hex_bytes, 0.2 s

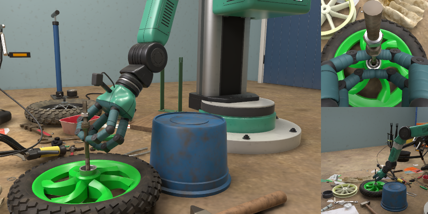R -152 201 610, -48 74 -47, -72 -3 69, 3, tips 18 -11 130, 18 9 130, -18 6 129, -18 -5 129. Camera 330, 0 18 98, 100 0 0

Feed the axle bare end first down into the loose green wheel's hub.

7D880382E800800800FF2800800800800800800800800800800800800
